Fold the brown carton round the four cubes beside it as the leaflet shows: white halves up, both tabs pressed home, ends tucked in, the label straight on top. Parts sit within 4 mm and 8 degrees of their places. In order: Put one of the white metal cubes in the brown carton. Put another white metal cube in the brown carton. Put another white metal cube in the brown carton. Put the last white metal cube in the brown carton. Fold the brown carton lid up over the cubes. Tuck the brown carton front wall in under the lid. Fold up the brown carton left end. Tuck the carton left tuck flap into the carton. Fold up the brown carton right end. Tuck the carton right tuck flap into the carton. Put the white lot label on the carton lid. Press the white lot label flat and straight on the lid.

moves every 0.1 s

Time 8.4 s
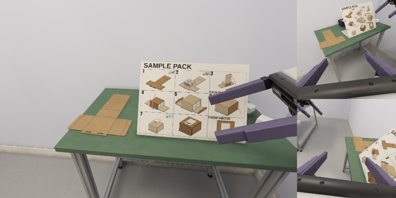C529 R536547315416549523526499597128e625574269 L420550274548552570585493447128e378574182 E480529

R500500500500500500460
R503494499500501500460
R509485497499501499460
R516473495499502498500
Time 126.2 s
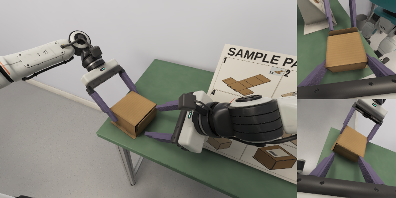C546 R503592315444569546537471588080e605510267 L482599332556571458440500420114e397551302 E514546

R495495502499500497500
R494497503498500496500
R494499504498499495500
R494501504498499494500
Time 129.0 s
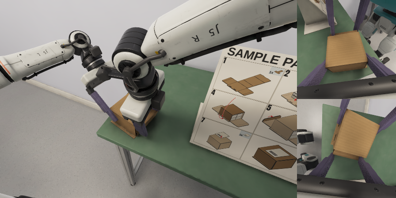C546 R501594317510597520543477587081e554491274 L482599333556571458440500420114e397551302 E514546

R493503504499514500500e491512508
R493501504501513500500e492510506
R495499503503510500500e494506503
R497495502505507501500e501500500
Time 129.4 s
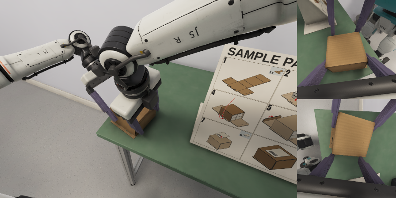C546 R500594317515597521555474579080e550494275 L482599333556571458440500420114e398551302 E514546

R500490500506504503500e510494497
R505487497506502507500
R509488494505501511500
R508491494503501510500
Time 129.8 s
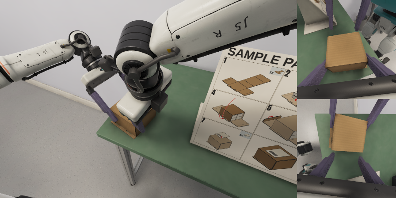C546 R502589315505596528561475575080e559489273 L482599332556571458440500420114e397551302 E514546

R505495496502500506500
R502498498501500503500
hold
hold
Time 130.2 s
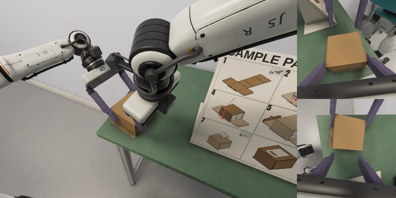C546 R503588315501596530562476575080e564488271 L482599332556571458440500420114e397551302 E514546

hold
L501500499500500500514
hold
hold
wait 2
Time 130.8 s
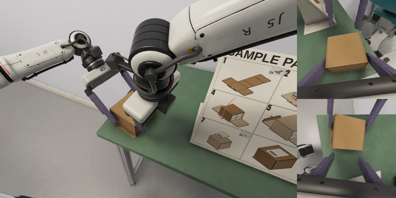C546 R503588315501596530562476575080e564488271 L483599332556571458440500420128e397551302 E514546

hold
R501496498 L498497501
R503490495500500501500 L497490502
R501488489500502504460 L496481503
R493490482500504509460 L496473503
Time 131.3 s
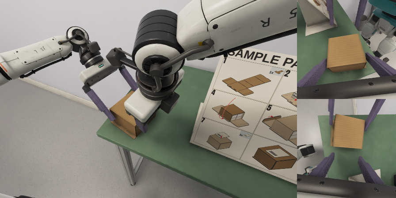C546 R503585312499596530563478574080e567486269 L481595333557571458440500420128e397549302 E514546

R486491477500506512460 L497471504498498500460
R483493475500507513500 L502473504496497500460
R482494475501507514500 L510480503492495501460
R483494476501507514460 L519487503489492501500
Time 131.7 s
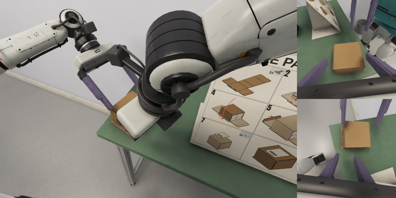C546 R497581302483593532573490567041e572482264 L483584334558568456444495417120e399546304 E514546

R486494480500506511460e502490488 L524492503487489501460e513498508
R490496486499504508500e500493491 L526493503485488501460
R494498492e501496496 L527492503485488500460
R498500497500500502500 L528493503485489500460
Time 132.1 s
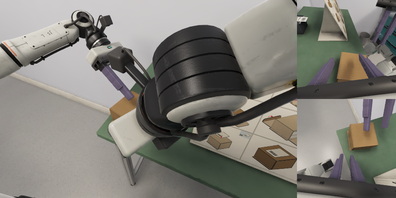C546 R492579295474591533578500562011e572478260 L494580336565559453459475412071e405546308 E514546

R499501500500500501500 L527493503485489501462
L527493504485488501500
R500500500 L527493504486488501500
L527493504486488501500
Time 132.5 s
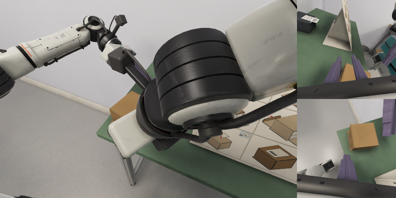C546 R492580295473591533578500562000e572478260 L506577337572549452474455415033e411548310 E514546

L528493504485489500500
L527494504485489500500
L527494504485488501500
L527494504486488501500
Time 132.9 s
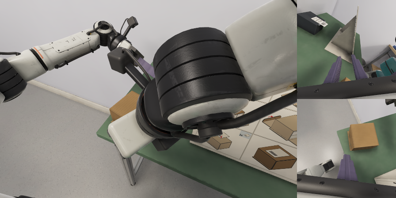C546 R492579295473591533578500562000e572478260 L518574339580540455489436424033e416550312 E514546

L527494504486488501500
L526495505485488501500
L526497505485489501500
L527498506485489501500
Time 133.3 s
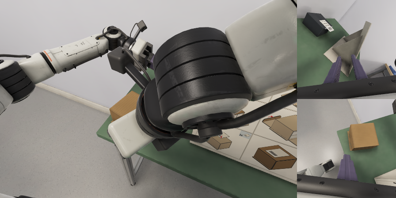C546 R492579295473591533578500562000e572478260 L528572341586532460501422438033e420552313 E514546

L527499506485488501500
L526500505486488501500
L526500505486488500500
L527501506485488500500e507501501
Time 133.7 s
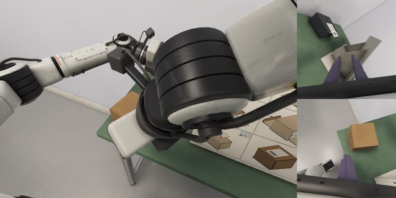C546 R492579295473591533578500562000e572478260 L541572344592525471512409461033e423554313 E514546

L526502506485488501500e508500502
L526501506486488501500
L526502506486488501500
L526502506485489501500
